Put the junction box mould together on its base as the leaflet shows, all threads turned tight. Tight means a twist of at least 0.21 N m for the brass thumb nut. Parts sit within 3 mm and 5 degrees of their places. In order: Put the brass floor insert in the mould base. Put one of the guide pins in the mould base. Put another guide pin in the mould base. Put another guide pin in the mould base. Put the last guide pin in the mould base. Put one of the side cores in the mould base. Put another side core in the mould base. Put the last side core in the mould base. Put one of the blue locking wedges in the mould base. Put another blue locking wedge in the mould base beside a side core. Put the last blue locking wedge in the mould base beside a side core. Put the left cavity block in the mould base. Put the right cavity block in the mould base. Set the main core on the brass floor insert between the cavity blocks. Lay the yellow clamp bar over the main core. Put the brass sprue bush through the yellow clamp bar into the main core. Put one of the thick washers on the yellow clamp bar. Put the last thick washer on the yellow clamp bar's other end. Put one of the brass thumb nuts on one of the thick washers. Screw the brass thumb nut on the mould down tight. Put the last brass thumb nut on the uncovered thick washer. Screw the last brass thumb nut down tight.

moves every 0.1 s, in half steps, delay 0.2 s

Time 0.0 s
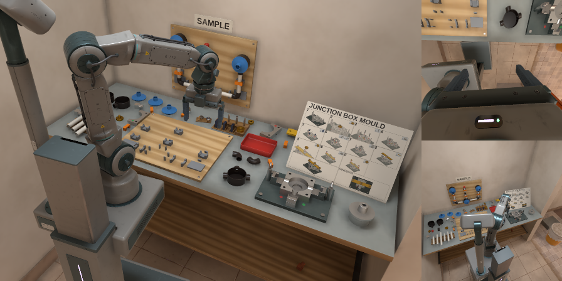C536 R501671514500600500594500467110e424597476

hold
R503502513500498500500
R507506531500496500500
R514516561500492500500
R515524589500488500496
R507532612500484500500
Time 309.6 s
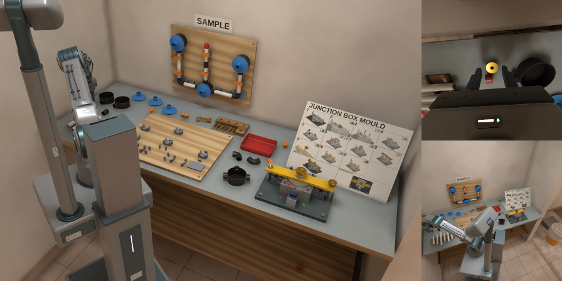C536 R352749670500600500543500591045e369655593

hold
hold
R500498500500500500477
hold
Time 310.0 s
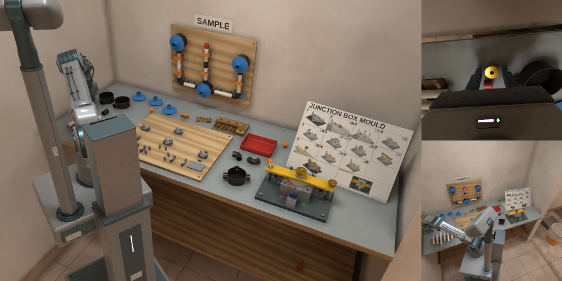C536 R352753670500600500542500591045e368656593

R500500500
hold
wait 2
R500482500
R500460500
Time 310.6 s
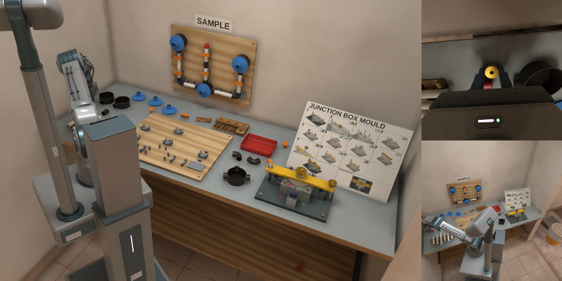C536 R352753670500600500542500591030e368656593

R503430499
R513416493
R536416478500504500500
R565430462500506500500
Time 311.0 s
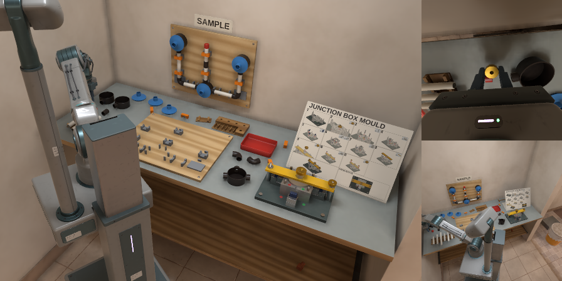C536 R352741670500600500542500591030e369649591

R591454446500506500500
R606474438500506500500
R611488433498508499500
R613488434498508499500
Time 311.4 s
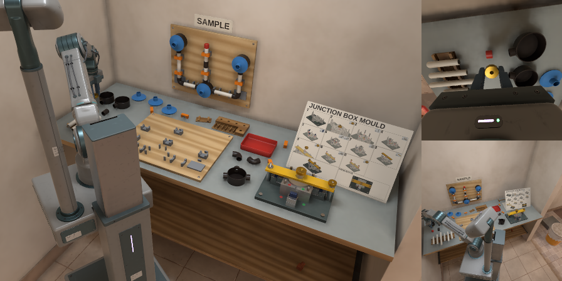C536 R366732662500600500545500589030e374636585

R614488433498508499500
R614488433500508500500e543450459
R612488432500508500500
R609488433500508500500
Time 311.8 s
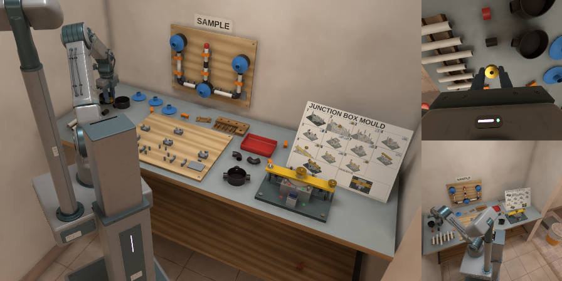C536 R391729646500600500551500586030e387621574

R611488433498508499500
R613488434498508499500
R613488434498508499500
R611488433500506500500
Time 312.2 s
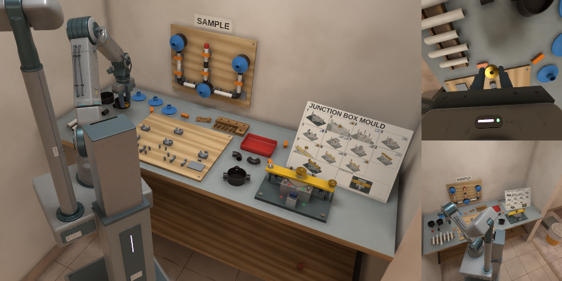C536 R413727632500600500556500583030e396613567

R611488433500506500500
R611488433500508500500
R612488432498508499500
R612490432498508499500
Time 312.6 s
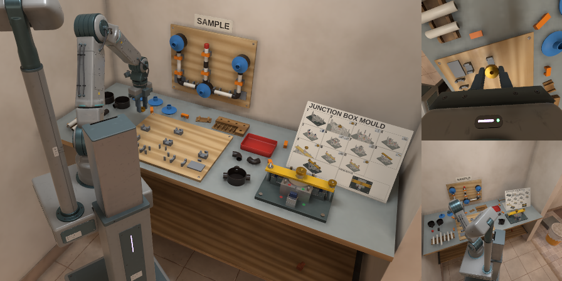C536 R435725619500600500560500580030e406608560

R611490433498508499500
R611488433500508500500
R611488433500508500500
R612488432501508498500e537500490
